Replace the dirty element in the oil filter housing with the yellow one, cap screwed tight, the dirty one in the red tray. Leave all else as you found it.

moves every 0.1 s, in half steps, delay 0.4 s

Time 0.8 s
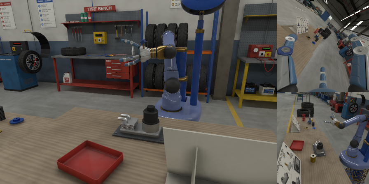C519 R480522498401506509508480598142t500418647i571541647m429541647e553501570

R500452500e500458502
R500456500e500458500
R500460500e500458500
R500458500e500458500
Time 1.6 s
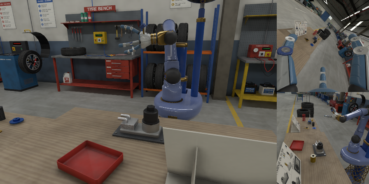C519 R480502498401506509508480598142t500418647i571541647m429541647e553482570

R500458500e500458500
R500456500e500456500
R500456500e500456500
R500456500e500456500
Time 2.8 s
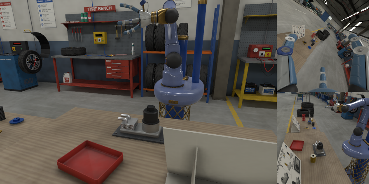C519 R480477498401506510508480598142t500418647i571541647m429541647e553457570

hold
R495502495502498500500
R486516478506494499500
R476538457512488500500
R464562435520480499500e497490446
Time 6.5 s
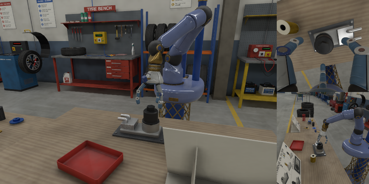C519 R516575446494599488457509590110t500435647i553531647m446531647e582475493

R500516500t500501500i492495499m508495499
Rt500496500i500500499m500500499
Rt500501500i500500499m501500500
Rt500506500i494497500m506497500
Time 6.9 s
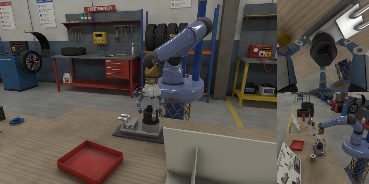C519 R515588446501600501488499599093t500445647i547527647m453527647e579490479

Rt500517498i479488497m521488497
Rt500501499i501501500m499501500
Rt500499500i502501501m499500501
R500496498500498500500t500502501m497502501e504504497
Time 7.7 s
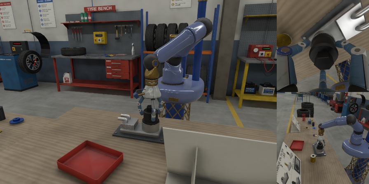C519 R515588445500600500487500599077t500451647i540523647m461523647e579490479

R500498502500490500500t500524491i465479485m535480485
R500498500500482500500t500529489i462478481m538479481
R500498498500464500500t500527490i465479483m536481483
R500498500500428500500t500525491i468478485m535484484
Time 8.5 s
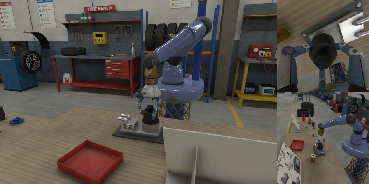C519 R515587446500600500457500590062t500462646i532522646m464517646e577487480

R500498500500380498500
R500498498500380498500e468476516
R502498498500378500500
R502498498500378500500
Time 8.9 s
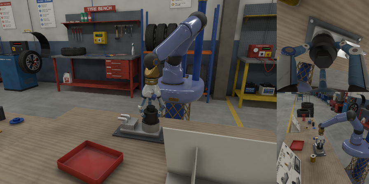C519 R515587446500600500406500535062t500461646i535520646m466519646e573483483

R502498500502380498500
R502498500502380498500
R504498499500380498500
R504498499500380498500e470486515
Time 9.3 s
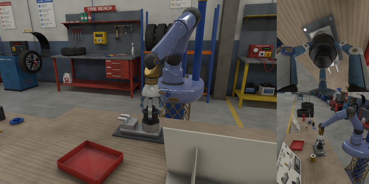C519 R514587446499600500419499442063t500461646i535520646m466518646e564476487

R504500499502382500500
R504500499502380500500t500523493i472479487m532485486
R504500501500380498500
R504500501500380498500
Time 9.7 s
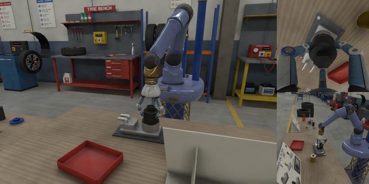C519 R514587446499600499491499400063t500461646i535520646m466518646e556472491

R504500501502380498500
R504500501502380498500e472496513
R505500503500380498500t500525492i470480486m532485486
R505500503500380498500
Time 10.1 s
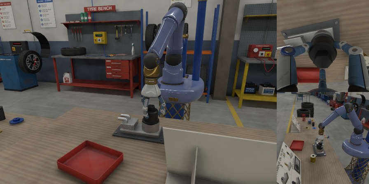C519 R514587445499600499571500429062t500460646i535519646m466518646e549470494

R505500503500392498500
R505500503500438498500
hold
R502500502
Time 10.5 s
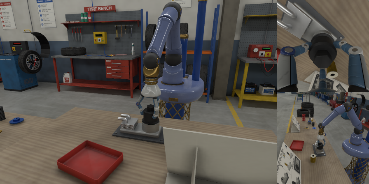C519 R514586445500600500600500509062t500460646i535518646m467518646e543469497

hold
R500500500500500500500
hold
Ri468481486m530483486
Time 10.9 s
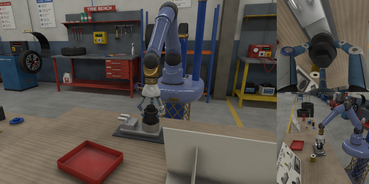C519 R514586445500600499593500536062t500460646i536518646m467518646e540469498

hold
Rt500520495i475485491m523487491
R502500502500504498500t500507499i491495498m508495498
R502500502500506498500t500499500i501500500m500501500
R500500502500508500500t500499500i501501500m499501500
R500500502500508500500t500499500i501501500m499501500
R500500502500514500500t500499500i501501500m499501500
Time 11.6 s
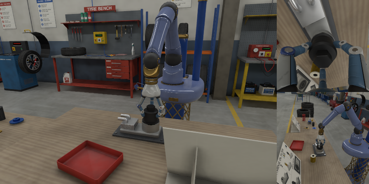C519 R514586445499600499593501536063t500460646i536518646m467518646e540469498

R500500502502528500500t500496500i504503500m495504500
R500500500502564500500t500495500i503504500m493504500
R500500500500600500500
R500500500500618500500t500499500m497502500
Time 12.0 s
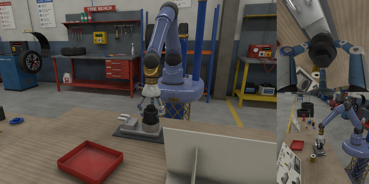C519 R515586445500600499595501531067t500457646i538519646m465519646e540469498

R500500500500620502500t500501500i500501500
R500500498500620502500e539508481
R498498500500620502500
R500498500500620500500
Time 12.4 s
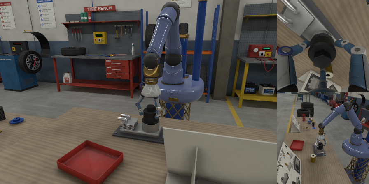C519 R515587446500600500599500488078t500452646i541522646m460523646e543469497

R498500500500620500500
R500500498500620500500
R500498498500620500500e539516481
R500500500500622500500
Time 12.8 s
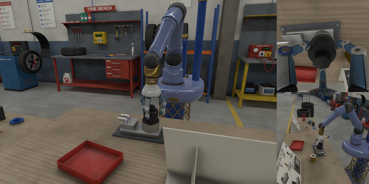C519 R515586445499600499555500416078t500453646i541523646m459524646e551470494

R500500500500618502500
R498500500500620502500
R500498500500620500500
R500500500500620500500e535524480
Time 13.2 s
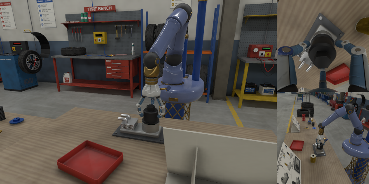C519 R515586445500600500471500404078t500453646i541523646m459524646e558473490

R500500500500620500500
R500500500500622500500
R498500500500622502500e535530482
R498500500500620502500
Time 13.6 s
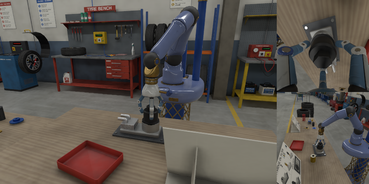C519 R515586445500600500408500461078t500453646i541523646m459524646e565476487

R502500500498620500500
R500500502498620500500e532532484
R498500500500614500500
R500500498500570500500
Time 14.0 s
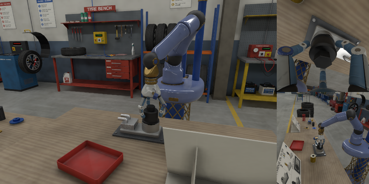C519 R514586446500600501411500546078t500453646i541523646m459524646e572482483

R500500500500526500500
hold
hold
R500500500500498500500t500503500i497499500m502499500
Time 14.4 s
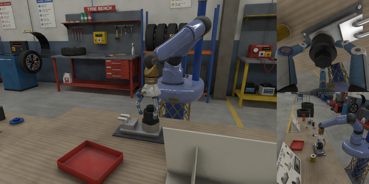C519 R515586446501600500477500597078t500453646i541523646m459524646e578488480

R500498500500496500500t500505500i495498500m504498500
R500498500500494500500t500505500
R500500500500492500500t500505500i496498500m504498500
R500500500500484500500t500504500i496498500m504498500
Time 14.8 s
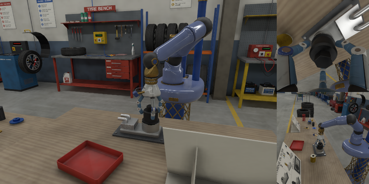C519 R515587445501600500488500599077t500453646i540523646m459524646e579489479

R500500500500472500500t500501500i500499500m500500501
R500500500500436500500t500506499i491494499m508495499
R500500500500402500500t500515496i481488494m519489494e480478512
R500498500500384500500t500521494i473484490m527485490
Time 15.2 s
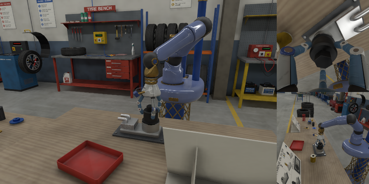C519 R515587446501600500483500599068t500459646i536521646m463522646e579489479

R500498500500378500500t500518495i477486492m524487492
R500498500500380500500t500515496i481487494m521489494
R500498500500378500500t500513497i484488495m518491495e468474516
R500498500502378500500t500512497i486490496m517492496
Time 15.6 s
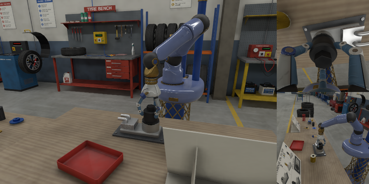C519 R515587446500600500436500576064t500461646i534521646m464520646e576486481

R500498500502378500500t500511497i487491496m516493496
R500498500500380498500t500510498m515493497
R500498500500378498500i488491497
R500500500500380500500m514494497e468484516
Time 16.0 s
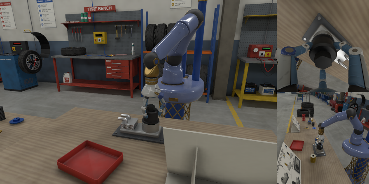C519 R515586446500600500400500499064t500461646i534520646m464520646e569479485

R500500500500380500500
R500500500500380498500i488492497
R500500500500380498500
R502500500500378500500e470490513
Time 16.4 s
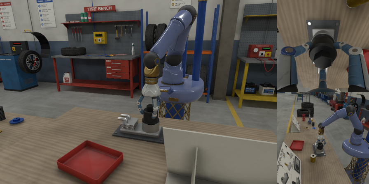C519 R515586446499600500437500423064t500460646i534520646m464520646e562474489

R502500498500378500500t500510498i488493497m513494497
R502500498500380498500
R502500500500378498500
R502500500500380498500
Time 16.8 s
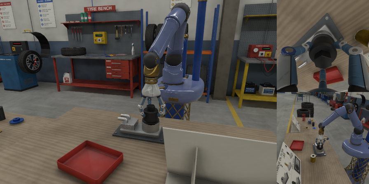C519 R514586446499600499519500402064t500460646i534520646m465520646e554471492

R504500499500380498500e471496511
R504500499500380498500
R504500499500386498500
R502500500500428498500
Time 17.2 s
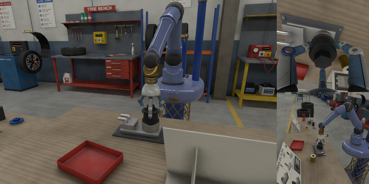C519 R514586446499600499592500462064t500459646i534519646m465519646e545469496

R504500499500472500500t500512497i486493497
hold
hold
R500500500500500500500
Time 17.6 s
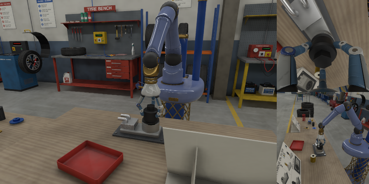C519 R514586445500600500595500531064t500459646i535519646m465519646e541468498

hold
hold
hold
R500500500500500500500
hold
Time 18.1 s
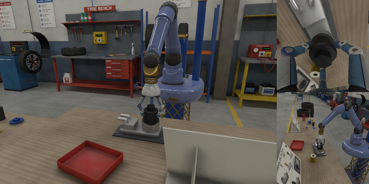C519 R514586445499600500593501537064t500460646i535519646m466520646e540468499

Rm512493496
hold
Rm512493497
R502500500500502500500t500505499i493497499m506497499
R504500499500506498500t500499500i500500501m500500501
R504500499500510498500i501501500m499500500
R502502500500508498500t500499500i501502500m498501500
R500502502500512500500t500499500i501502500m498501500
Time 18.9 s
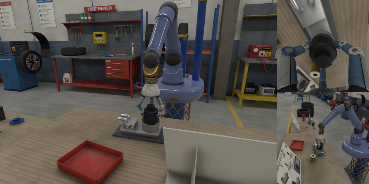C519 R514586445499600500593501537064t500460646i535520646m465520646e540468499

R500500502500520500500t500498500i502502500m497502500
R500500500500548500500t500495500i504502500m496503500
R500500500500586500500t500496500i503502500
R498500500502612502500t500498500
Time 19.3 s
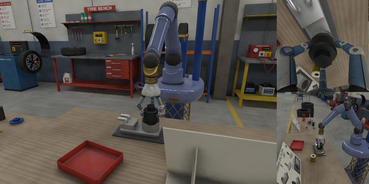C519 R514586445500600499595500532069t500457646i537520647m464520646e540468498

R500498500502620502500
R500498500500622502500m499500500
R500500500500620500500e538508483
R498500500500620500500
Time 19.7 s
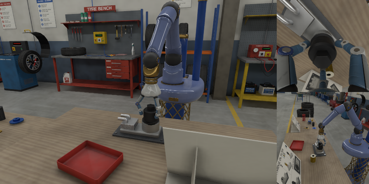C519 R514586446500600499599500487077t500453646i540523647m461523646e543469497

R500500498500620502500
R498500500500620502500
R500498500500620500500
R500498500500622500500
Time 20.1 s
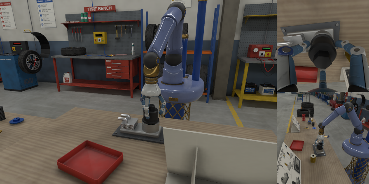C519 R514586446500600500553500415077t500453646i541523647m460523646e549470494

R500500500500622500500e539518479
R498500500500620500500
R498500500500618502500
R498500500500622502500
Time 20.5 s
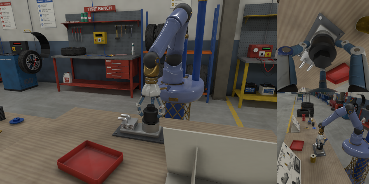C519 R514586445500600500469500405077t500453646i541523647m460523646e556472491

R500500500500620500500
R500500500500620500500e537528481
R500500500500620502500
R502500500500622502500
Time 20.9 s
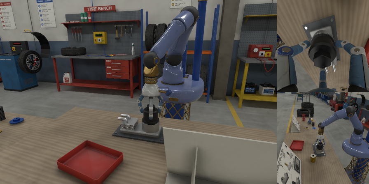C519 R514586446500600500407500463077t500453646i541523647m460523646e564476487

R500498500498618500500
R498500500498620500500e531532482
R500500500500618500500
R500500500500590500500
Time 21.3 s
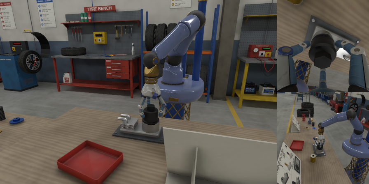C519 R515586445500600501418500557077t500453646i541523647m460523646e573482483

R500500500500544500500
hold
R500500500
Ri499500499m501500500
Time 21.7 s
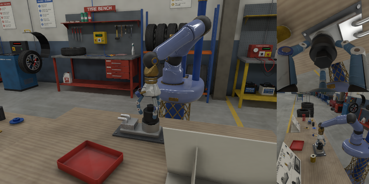C519 R515586445501600500478500598077t500453646i541523647m460523646e578487480

R498500502500498500500t500505500i495498499m504498500
R500500500500496500500i495498500
R500500500500494500500t500505500i496498500m504498500
R500498500500492500500t500505500i496498500m504498500
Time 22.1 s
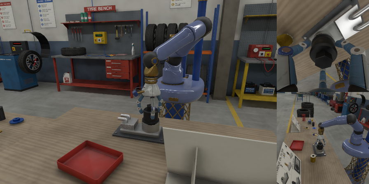C519 R514586445501600500488500599077t500453646i540523647m460523646e579489480

R500498500500488500500i495497499m506497499
R500500500500482500500t500512498i484490496m517491496
R500500500500452500500t500518495i475485491m526486491
R500498500500414500500i477486492m524487492e483480509
